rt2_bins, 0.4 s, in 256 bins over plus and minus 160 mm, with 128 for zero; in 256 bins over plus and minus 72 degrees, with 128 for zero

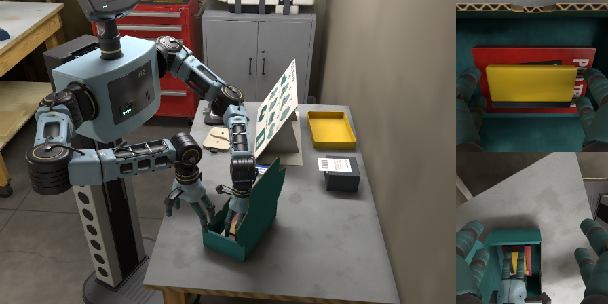R 453 -198 1002, 0 0 -100, -100 2 0, 102, tips 18 -59 131, 19 59 131, -19 59 132, -19 -59 131. L 505 -2 832, -1 1 -100, 0 100 1, 107, tips 19 62 131, 19 -62 131, -19 -62 131, -19 61 131. Base. Camera 983 -893 1826, -42 70 -58, 86 50 -1

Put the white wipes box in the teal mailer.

0 128 128 128 128 128 128 22 128 128 128 128 128 128 128 128 128 128 128 128 129 128 132 128 128 128 10 128 127 128 128 130 128 128 129 128 128 127 128 128 128 128
